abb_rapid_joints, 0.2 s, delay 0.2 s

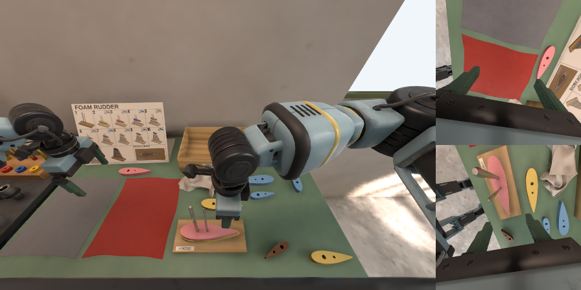R joints 117 18 -96 122 95 -83 16, 324 -22 203, 0 0 -100, 100 -5 0, 67. L joints 126 72 -110 110 -86 84 -54, 434 402 195, 1 -1 -100, 100 0 1, 110. Torso joints 464. Base. Head 0 43. Camera 160 0 587, 73 0 -68, 0 -100 0
T_ROB_R: MoveAbsJ [117.1,18.0,-95.6,121.9,94.9,-83.1,16.0], vmax, fine, tool0;
T_ROB_R: g_MoveTo 66.9;
T_ROB_L: MoveAbsJ [126.1,72.3,-110.0,109.7,-86.4,84.1,-53.6], vmax, fine, tool0;
T_ROB_L: g_MoveTo 110.0;
Set_torso [463.7];
Set_base [0.0,0.0,0.0];
Set_head [0.0,43.1];

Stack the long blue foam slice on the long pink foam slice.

T_ROB_R: MoveAbsJ [117.0,26.4,-96.7,123.2,94.4,-83.5,25.3], vmax, fine, tool0;
T_ROB_L: MoveAbsJ [126.1,72.3,-110.0,109.7,-86.4,84.2,-53.6], vmax, fine, tool0;
Set_base [0.1,0.0,0.0];
Set_head [-0.1,42.9];
